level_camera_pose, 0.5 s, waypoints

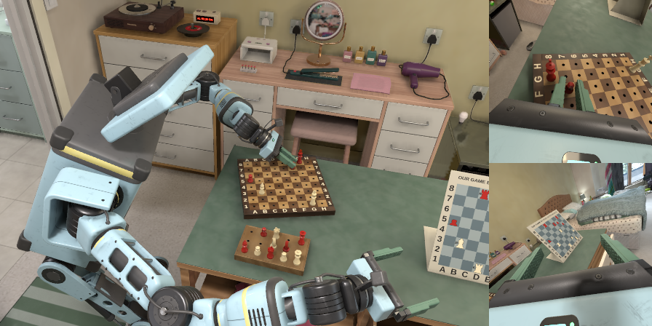R 356 680 527, 93 8 35, 34 15 -93, 110. L 189 872 1162, 80 57 -21, -25 0 -97, 19. Base. Camera 1848, 1 60 80, 100 -2 0
R589670382593508535534515407110 L547718541580557479475500403019 B500500500

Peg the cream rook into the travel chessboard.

R589670382593508535534516407110 L545704531576557467461499408019
